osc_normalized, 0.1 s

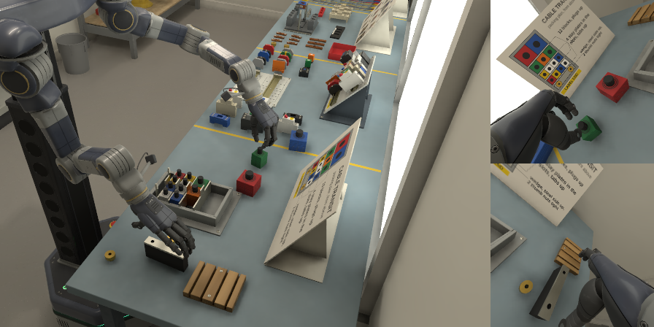R 480 -313 98, -1 -9 -100, 100 -10 0, 96, tips 15 -36 106, 21 130 107, 4 130 108, -12 131 105, -31 124 85. L 588 186 100, 0 0 -100, -91 41 0, 24, tips 15 -27 124, 24 -67 126, 6 -67 125, -10 -40 66, -22 -39 60. Base. Camera 877 -953 960, -22 74 -63, 95 32 5

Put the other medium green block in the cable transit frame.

[0.000, 0.000, 0.000, 0.000, 0.000, 0.000, -1.00, 0.000, 0.000, 0.000, 0.000, 0.000, 0.000, 0.000, 0.000, 0.000, 0.000, 0.000, 0.000, 0.000, 0.000, 0.000, -0.003, 0.001, 0.000, 0.000, 0.000, 0.000, 0.50, 0.000, 0.000, 0.000, 0.000, 0.000, 0.000, 0.000, 0.000, 0.000, 0.000, 0.000, 0.000, 0.000, 0.000, 0.000, 0.000, 0.000, 0.000]
